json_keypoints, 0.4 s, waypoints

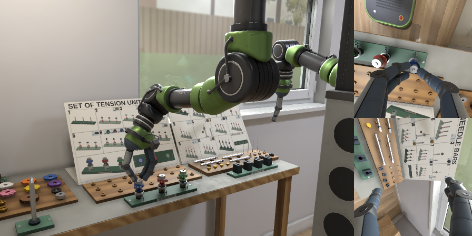R 457 -266 256, 69 -8 -72, 72 4 69, 126, tips 0 -75 146, 12 74 147, -12 74 147. L 380 318 82, 1 -1 -100, -13 99 -1, 13, tips 0 17 145, 12 -14 146, -12 -14 146. Base. Camera -420 669 423, 84 -50 -19, -51 -86 2
{"right": {"points": [373.9, -256.2, 342.4, 403.8, -268.8, 205.7, 509.5, -263.5, 306.4], "thumb": [0.0, -74.9, 145.6], "index": [11.5, 73.7, 146.7], "middle": [-11.5, 73.7, 146.7]}, "left": {"points": [379.7, 318.8, 201.7, 378.3, 334.4, 81.5, 382.6, 301.5, 81.8], "thumb": [0.0, 16.6, 145.0], "index": [11.5, -13.5, 146.2], "middle": [-11.5, -13.9, 146.5]}, "base": [0.0, 0.0, 0.000]}

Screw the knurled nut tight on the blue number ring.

{"right": {"points": [373.9, -256.6, 342.2, 403.8, -269.2, 205.6, 509.5, -263.9, 306.3], "thumb": [0.0, -74.8, 145.6], "index": [11.5, 73.6, 146.7], "middle": [-11.5, 73.6, 146.7]}, "left": {"points": [381.7, 318.9, 202.9, 369.5, 328.8, 82.9, 393.3, 308.6, 82.9], "thumb": [0.0, 14.6, 145.0], "index": [11.5, -13.2, 146.2], "middle": [-11.5, -14.3, 146.3]}, "base": [-0.2, 0.1, 0.000]}
